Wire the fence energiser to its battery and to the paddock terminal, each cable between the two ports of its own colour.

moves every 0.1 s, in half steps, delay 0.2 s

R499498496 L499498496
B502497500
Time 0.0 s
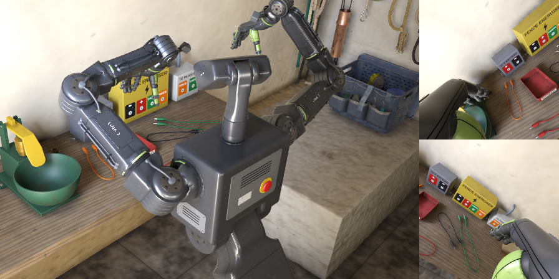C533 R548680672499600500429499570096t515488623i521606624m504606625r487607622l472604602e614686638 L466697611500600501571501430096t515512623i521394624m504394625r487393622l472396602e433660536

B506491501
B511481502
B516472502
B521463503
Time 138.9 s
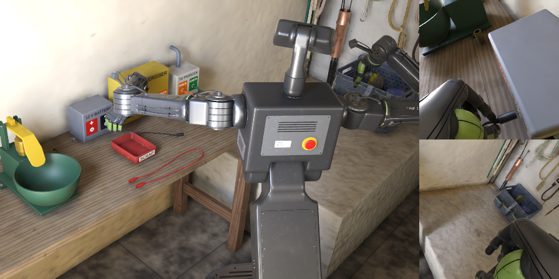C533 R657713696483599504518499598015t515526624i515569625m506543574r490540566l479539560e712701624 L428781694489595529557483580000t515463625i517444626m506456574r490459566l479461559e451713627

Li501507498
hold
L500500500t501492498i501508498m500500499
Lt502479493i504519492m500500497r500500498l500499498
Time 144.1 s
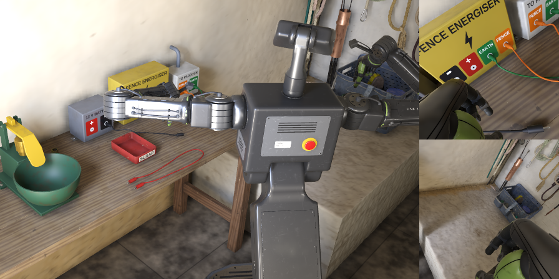C533 R657713696483598504518499598015t515526624i515569625m506543574r490540566l479539560e712701624 L481774701519598511555498417016t515474624i515432625m507456574r490460566l479461559e446708611

L521522502500516500500
L511518501500506500500
L502510499
hold
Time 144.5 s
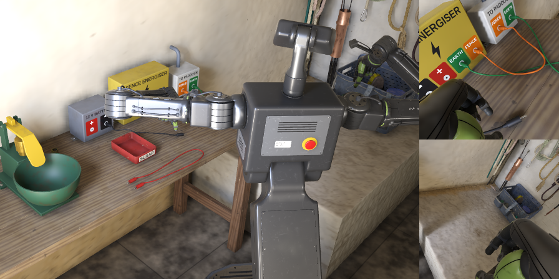C533 R657713696483598504518499598015t515526624i515569625m506543574r490540566l479539560e712701624 L488779702521597507534500406016t515474624i515432625m507456574r490460566l479461559e446708613

hold
L500498500
L502500499
L507504504
L512510507
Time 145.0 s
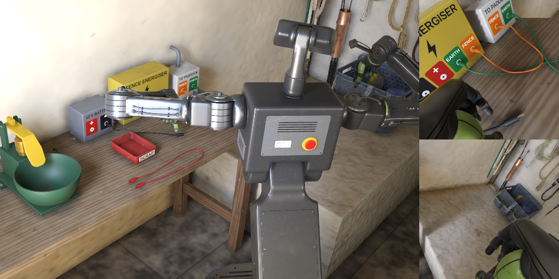C533 R657713696483598504518499598015t515526624i515569625m506543574r490540566l479539560e712701624 L488780702521597507534500406016t515474624i515432625m507456574r490460566l479461559e446709614

L518520512
L520528513
L515530510
L508528506
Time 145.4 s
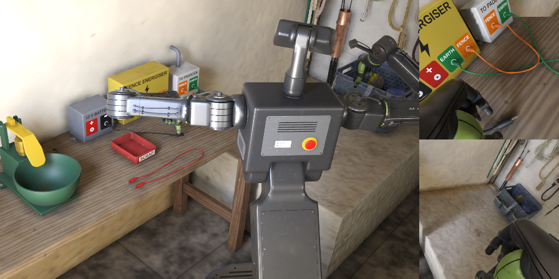C533 R657713696483598504518499598015t515526624i515569625m506543574r490540566l479539560e712701624 L491784704521597507534500406016t515474624i515432625m507456574r490460566l479461559e447711617

L504520501
L502512499
hold
hold
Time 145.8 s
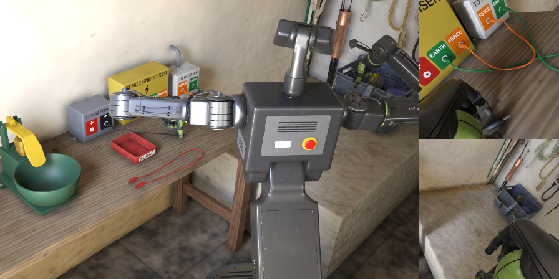C533 R657713696483598504518499598015t515526624i515569625m506543574r490540566l479539560e712701624 L493789705521597507534500406016t515474624i515432625m507456574r490460566l479461559e449714621

hold
hold
L498500499
L499502498
L499504498
L499506498
L499498498
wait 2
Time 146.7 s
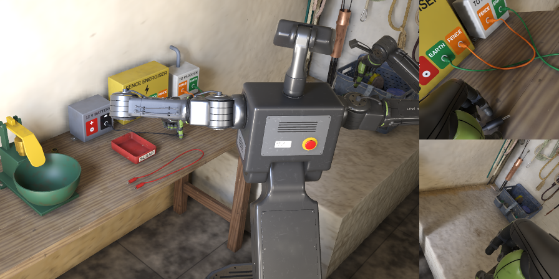C533 R658713696483598504518499598015t515526624i515569625m506543574r490540566l479539560e712701624 L493790705521597508534500406015t515474624i515432625m507456574r490460566l479461559e449714621

hold
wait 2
Lt500495500i500505500
L500500500
Li500505500
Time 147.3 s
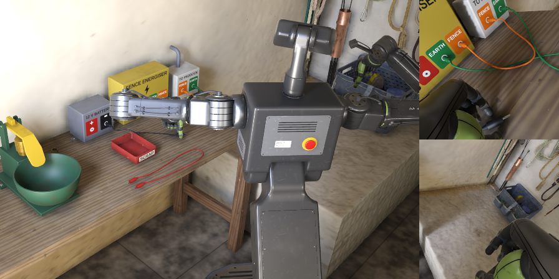C533 R658713696483598504518499598015t515526624i515569625m506543574r490540566l479539560e712701624 L493790705521597507534500406015t515474624i515432625m507456574r490460566l479461559e449714621

Lt500496500i501506500
Lt500496500i501506500
Lt500496500i501506500
Lt499496500i500506500
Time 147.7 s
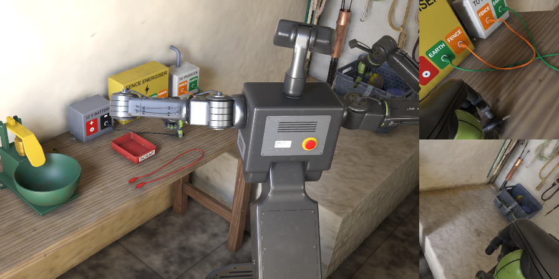C533 R658713696483598504518499598015t515526624i515569625m506543574r490540566l479539560e712701624 L493790705521597508534500406006t515468624i516439626m507456574r490460566l479461559e449714621

Lt499500500i500504500
Lt501492497i502510496m500500499r500500499l500500499
Lt502483494i503517492m500500497r500500497l500500497
Lt503477491i504521490
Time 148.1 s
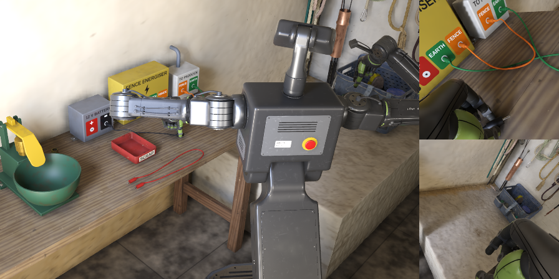C533 R658713696483598504518499598015t515526624i515569625m506543574r490540566l479539560e712701624 L493789705521597508534500406003t515467625i516442627m507456574r490460566l479461559e449714621

Lt502484494i502514494m500500497r500500497l501500497
Lt502486496i502511496m500500497r500500497l501499498
Lt501490497i501508497m500500497r500500497l501499498
Lm500500497r500500497l500500498
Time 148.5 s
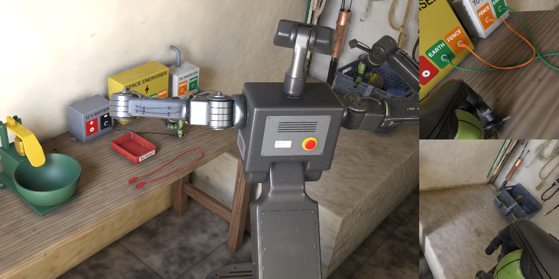C533 R658713696483598504518499598015t515526624i515569625m506543574r490540566l479539560e712701624 L493790705521597507534500406001t515465624i516444625m507456571r490460563l479461556e449714621

Lm500500497r500500497l500500498
Lm500500497l500500498
Lm500500497r500499498l500499498
hold
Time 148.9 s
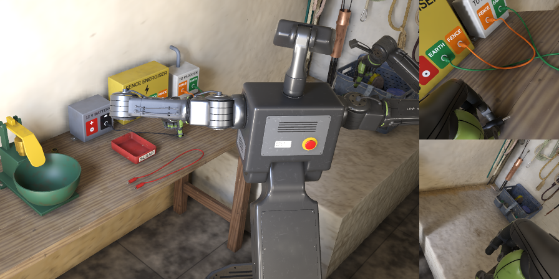C533 R658713696483598504518499598015t515526624i515569625m506543574r490540566l479539560e712701624 L493790705521597507534500406001t515466624i516443625m507456567r490460559l479460553e449714621

Lm500500497r500499498l500499499
hold
hold
Lm500499500r499499499l500499499
hold
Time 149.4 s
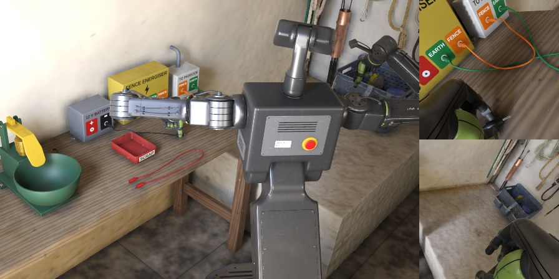C533 R658713696483598504518499598015t515526624i515569625m506543574r490540566l479539560e712701624 L493790705521597507534500406001t515466624i516443625m507456563r490459557l478459551e449714621

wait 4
L500500500
hold
hold
L498494501t502490497r500499500
L498486499
L496476499500494500500
L494468500500486500500
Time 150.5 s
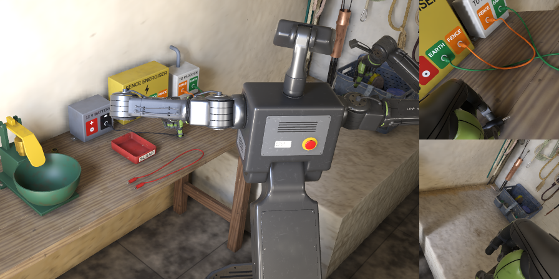C533 R658713696483598504518499598015t515526624i515569625m506543574r490540566l479539560e712701624 L493790705521597507534500406002t515465624i516443625m507455563r490458556l478458551e449714621

L488466501499472498500
L482468501498460499500
L478472502496452499500
L476476504495448497500
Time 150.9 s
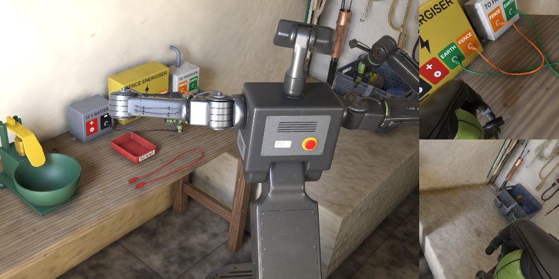C533 R657713696483598504518499598015t515526624i515569625m506543574r490540566l479539560e712701624 L491784705521597509544499410002t515465624i516443625m507455563r490457556l478458551e448713620

L476476504497446497500t502489497i502510497
L474476503498446499500t501490497i501509497e507494527
L474480503497448497500t502489497i502510497
L472482504497448497500
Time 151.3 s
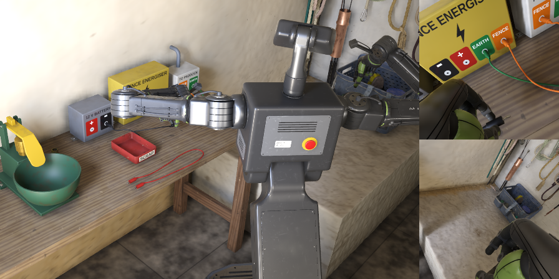C533 R657713696483598504518499598015t515526624i515569625m506543574r490540566l479539560e712701624 L486778706519597514575496434002t515465624i516443625m507455563r490457556l478458551e449713624

L471486502497446497500t501491497
L469490502497446497500
L468494505499446496500
L468496505499446496500
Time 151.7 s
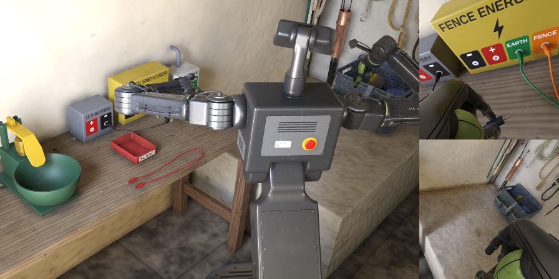C533 R658713696483598504518499598015t515526624i515569625m506543574r490540566l479539560e712701624 L480775707515597519594492468001t516465624i517443626m507455563r490457556l478458551e451713629

L468496503499448496500
L468496503501448498500e513500525
L468498503501446498500
L469498500501446496500
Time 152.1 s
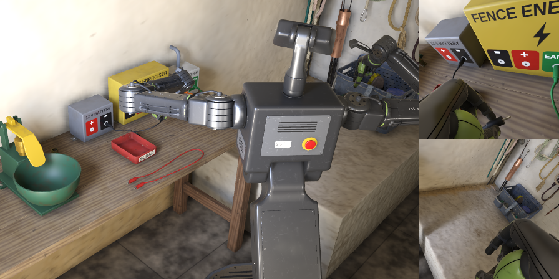C533 R658713696483598504518499598015t515526624i515569625m506543574r490540566l479539560e712701624 L473774708509597523599488508002t515465624i517443626m507455563r490457556l478458551e454714635

L470504496501448496500
L469508492501448498500
L469510494503452497500
L470514496503456497500
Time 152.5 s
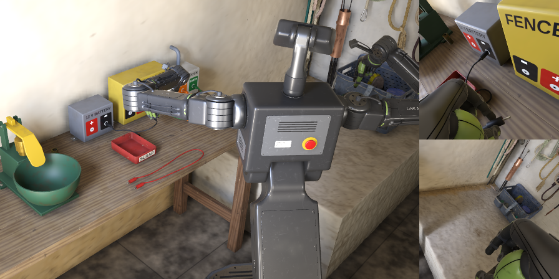C533 R658713697483598504518499598015t515526624i515569625m506543574r490540566l479539560e712701624 L465774709502596526588485546002t515465624i517443626m507455563r490457556l478458551e457715639

L472516504502468499500
L475514509500480500500
L480510510
L488508508
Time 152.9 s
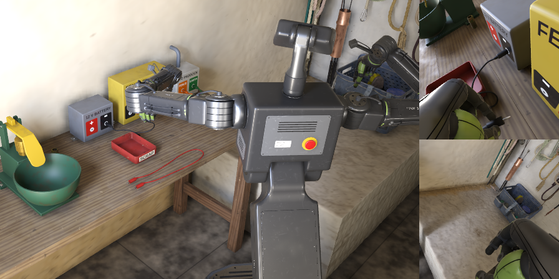C533 R657713696483598504518499598015t515526624i515569625m506543574r490540566l479539560e712701624 L459778709496596527569483571002t515465624i517443626m507455563r490457556l478458551e459718642

hold
hold
L499498498502500499500t502490497i501509497
hold
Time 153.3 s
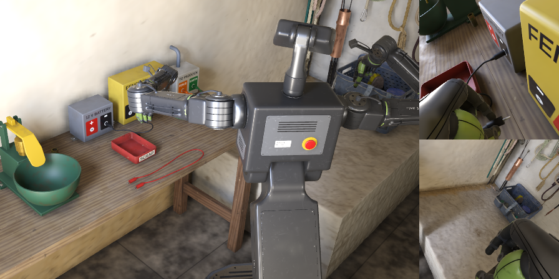C533 R657713697483598504518499598015t515526624i515569625m506543574r490540566l479539560e712701624 L456780711495596527566483573002t515465624i517443626m507455563r490457556l478458551e460719644

hold
hold
hold
L499496496
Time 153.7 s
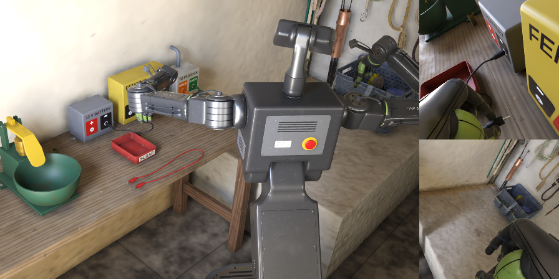C533 R657713697483598504518499598015t515526624i515569625m506543574r490540566l479539560e712701624 L456780711495596528566482573002t516465624i516443626m507455563r490457556l478458551e460719643

hold
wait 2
L497498503t502491497i501508497e502492506
L489498507
L479496516500498500500
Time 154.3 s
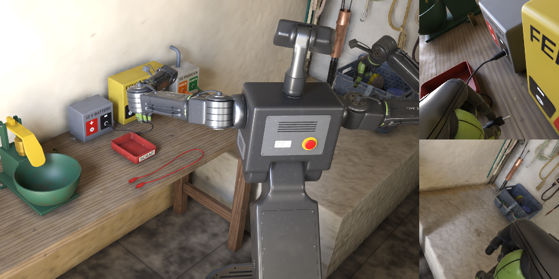C533 R657713697483598504518499598015t515526624i515569625m506543574r490540566l479539560e712701624 L456779710495596528566482573002t516465624i516443626m507455563r490457556l478458551e460719643

L473496522t501492498i501507498
L473496522498498499500
L474498520
L481498515
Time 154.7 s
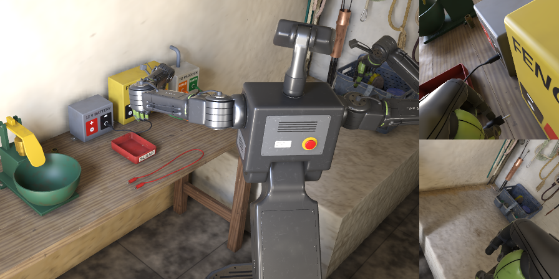C533 R657713697483598504518499598015t515526624i515569625m506543574r490540566l479539560e712701624 L452779714495596527565482574002t516465624i516443625m507455563r490457556l478458551e461718646

L489496507
L496496501
hold
hold
